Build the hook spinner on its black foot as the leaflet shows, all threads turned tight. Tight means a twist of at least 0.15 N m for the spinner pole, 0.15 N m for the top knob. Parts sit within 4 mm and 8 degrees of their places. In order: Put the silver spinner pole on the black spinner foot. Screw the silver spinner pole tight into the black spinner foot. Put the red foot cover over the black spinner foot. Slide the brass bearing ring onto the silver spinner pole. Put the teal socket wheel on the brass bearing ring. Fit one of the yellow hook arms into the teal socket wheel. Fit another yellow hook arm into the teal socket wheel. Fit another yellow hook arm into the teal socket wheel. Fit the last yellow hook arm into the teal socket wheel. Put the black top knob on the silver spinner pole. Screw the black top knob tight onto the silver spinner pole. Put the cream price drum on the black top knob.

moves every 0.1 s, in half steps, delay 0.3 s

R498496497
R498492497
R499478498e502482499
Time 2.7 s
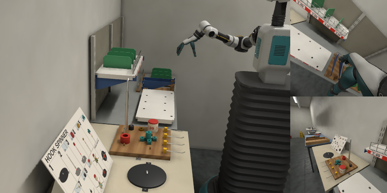C521 R584612766500600500401500512096t515488623i521606624m504606625r487607622l472604602e683591778

R501460497e499470496
R499444496e497464492
R499446496e494466492
R498448497e495464493
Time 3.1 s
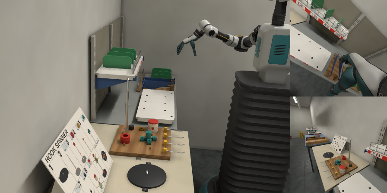C521 R584609766500600500401500512096t515488623i521606624m504606625r487607622l472604602e682591778

R498454497e497464495
R498464497e502466496
R498478497e505474497
hold
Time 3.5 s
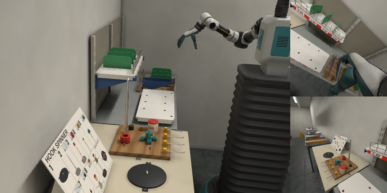C521 R584598766500600500401500512096t515488623i521606624m504606625r487607622l472604602e681584776

hold
hold
hold
hold
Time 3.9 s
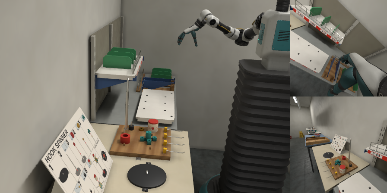C521 R584594766500600500401500512096t515488623i521606624m504606625r487607622l472604602e681579775

B501503503
B503512511
B505524523
B507537535
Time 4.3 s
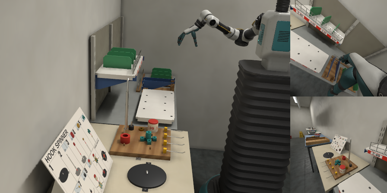C521 R584594766500600500401500512096t515488623i521606624m504606625r487607622l472604602e681579775

B509548545
B511555551
B512560556
B511561558
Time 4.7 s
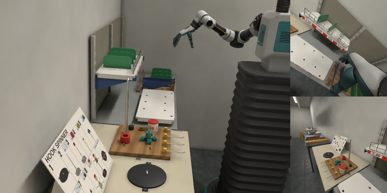C521 R572594746500600499400500504096t515488623i521606624m504606625r487607622l472604602e669580765

B510559557
B510556553
B509548545
B508538537
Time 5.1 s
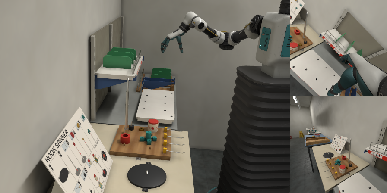C521 R550594699500600500401500487096t515488623i521606624m504606625r487607622l472604602e644580737

B506527526
B503515514
B502507507
B507509511
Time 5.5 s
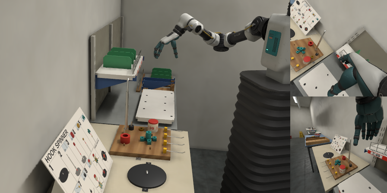C521 R540594662500600500403500474096t515488623i521606624m504606625r487607622l472604602e627578710

B515519523
B522531536
B527541546
B532548554
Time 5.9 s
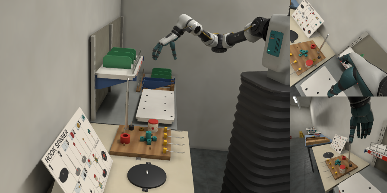C521 R537594655500600499404500471096t515488623i521606624m504606625r487607622l472604602e623578703

B534551559
B534551559
B533550558
B530546553
